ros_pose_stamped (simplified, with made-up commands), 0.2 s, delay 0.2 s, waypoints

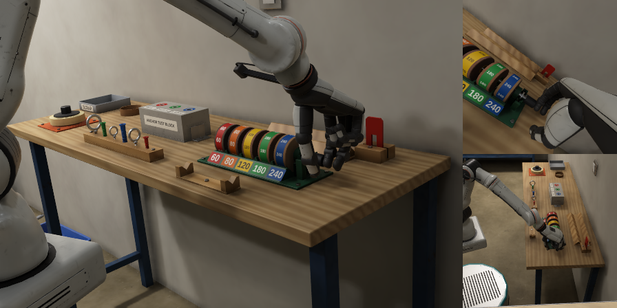R 540 -387 57, 0 0 -100, 94 -34 0, 36, tips 21 38 176, 33 94 178, 9 95 178, -14 57 93, -30 55 85. Base. Camera -441 -742 417, 83 48 -30, 47 -88 -9
pose: {position: {x: 0.5404, y: -0.3867, z: 0.0565}, orientation: {x: 0.819, y: 0.574, z: 0.000, w: 0.000}}
gripper: {position: 0.0355}
thumb: {thumb_x: 0.0208, thumb_y: 0.0378, thumb_z: 0.1761}
index: {index_x: 0.0335, index_y: 0.0942, index_z: 0.1777}
middle: {middle_x: 0.0093, middle_y: 0.0951, middle_z: 0.1778}
ring: {ring_x: -0.0138, ring_y: 0.0570, ring_z: 0.0934}
little: {little_x: -0.0300, little_y: 0.0553, little_z: 0.0846}
base: {forward: 0.0000, left: 0.0000, turn_left: 0.000}

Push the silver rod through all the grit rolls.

pose: {position: {x: 0.5439, y: -0.3776, z: 0.0566}, orientation: {x: 0.818, y: 0.576, z: 0.001, w: 0.003}}
gripper: {position: 0.0357}
thumb: {thumb_x: 0.0210, thumb_y: 0.0378, thumb_z: 0.1761}
index: {index_x: 0.0335, index_y: 0.0946, index_z: 0.1774}
middle: {middle_x: 0.0093, middle_y: 0.0952, middle_z: 0.1778}
ring: {ring_x: -0.0138, ring_y: 0.0575, ring_z: 0.0927}
little: {little_x: -0.0304, little_y: 0.0552, little_z: 0.0848}
base: {forward: 0.0003, left: -0.0005, turn_left: 0.000}
